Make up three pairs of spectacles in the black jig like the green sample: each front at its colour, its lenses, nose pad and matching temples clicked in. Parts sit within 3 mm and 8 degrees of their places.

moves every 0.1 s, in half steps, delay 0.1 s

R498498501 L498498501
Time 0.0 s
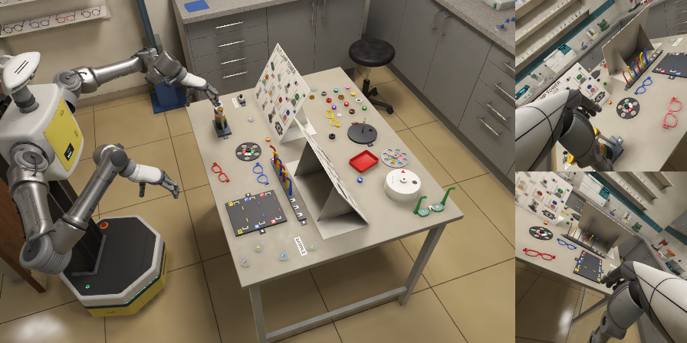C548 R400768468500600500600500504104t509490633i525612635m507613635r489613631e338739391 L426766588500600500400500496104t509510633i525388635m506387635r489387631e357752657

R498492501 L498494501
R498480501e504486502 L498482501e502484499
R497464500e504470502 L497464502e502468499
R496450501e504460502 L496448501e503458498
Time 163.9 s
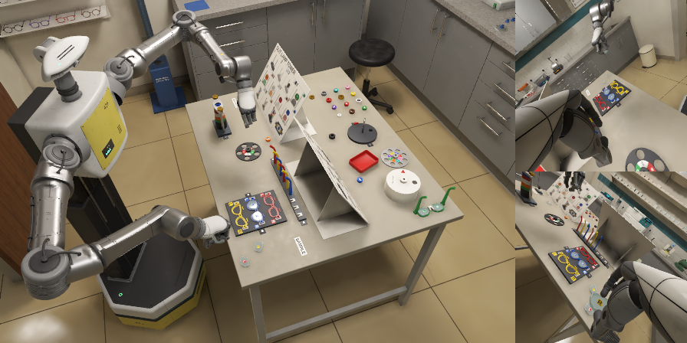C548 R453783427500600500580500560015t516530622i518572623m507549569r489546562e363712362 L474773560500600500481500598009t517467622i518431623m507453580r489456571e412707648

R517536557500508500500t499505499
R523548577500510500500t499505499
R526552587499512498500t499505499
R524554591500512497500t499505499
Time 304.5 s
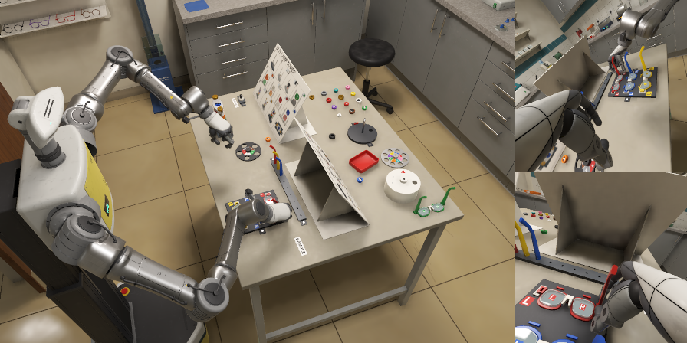C548 R504820475492593537598500522003t518537621i520562622m507549568r489547560e450770367 L449788544500600500410500544014t516471622i518428623m507453580r489456571e350714593

Rt500498500i499503500
Rt499494500i498507500m500499504r500499503
Rt499494501i499507501m500498507r500497506
R499500498t499497501i499505501m500498508r500497507
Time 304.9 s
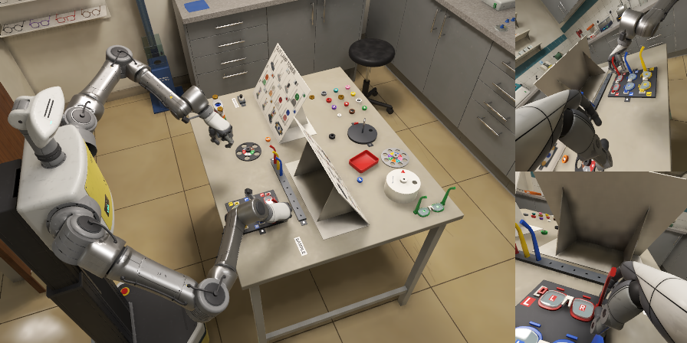C548 R504819475492593537598500522009t517533621i519567622m507548570r489546562e450770367 L449788544500600500410500544014t516471622i518428623m507453580r489456571e350713593

Rt500499501m500499507r500498507
Rm500500505r500499505
Rm500500504
R499498496r500500502 L500500497t500498500i500501500
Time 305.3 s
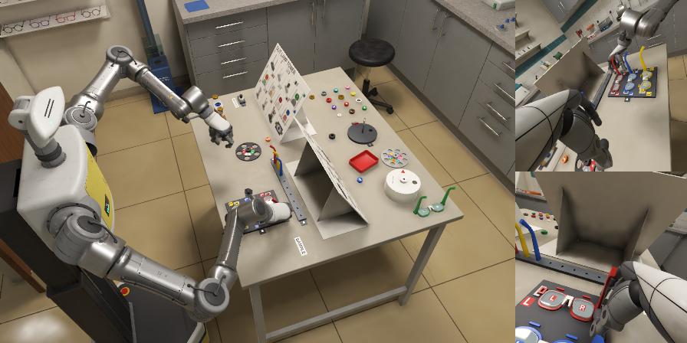C548 R504819475492593537598500522012t516531622i518571623m507547578r489543570e450770367 L449788544500600500410500544014t516471622i518428623m507453580r489456571e350713593

R502496486 L510504500498494501500i500502500
R504492472 L522512504497488502500t500495499i501505499m500500497r500500497
R504484455497498500500e507478465 L543524511492480503500t500499500i500501500m500499500r500501500
R498476440493496497500e509466451 L558534515488474504500m500500501r500500501
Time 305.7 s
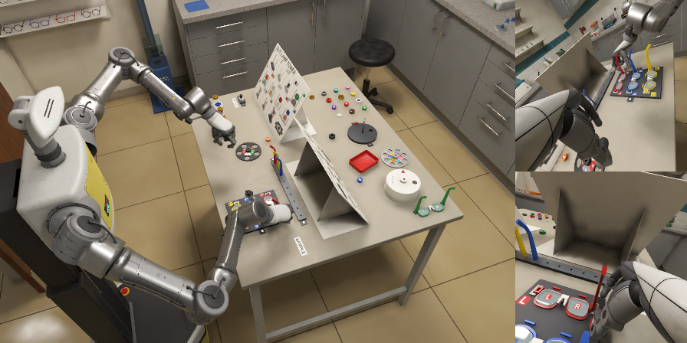C548 R505818472492593537598500522012t516531622i518571623m507546580r489543571e450769365 L452790545499600498408500539010t517468622i518430623m507453579r489456570e352715593

R489464427488492497500 L567538518485468503500r500500502
R479454416483490497500 L568538520485466503500
R474448410483490497500 L568540520487466502500
R473446408482488496500 L568540520487466499500
